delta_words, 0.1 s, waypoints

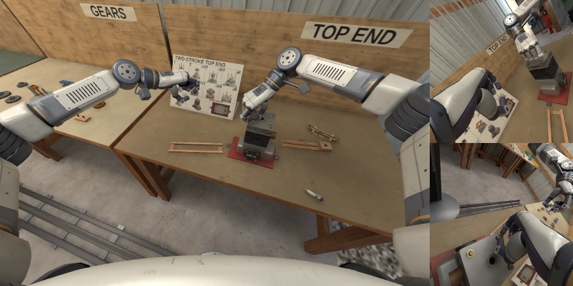R 138 404 444, -2 100 0, -94 -2 -34, 3, tips 18 34 106, 18 58 108, 6 45 65, -10 42 58, -22 41 52. L -85 341 512, 45 87 22, -77 50 -39, 10, tips 18 -29 106, 18 -65 108, 6 -44 74, -10 -40 66, -21 -39 59. Base. Head 0 50. Camera 632, 0 77 64, 100 0 0

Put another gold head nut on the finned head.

R down 4 away 2 cw 1 close 2t500503498i500496498m500500500r500499501l500500500 L right 0 open 1t500500500m499500500r500500500l500499499 B500500500 E495499
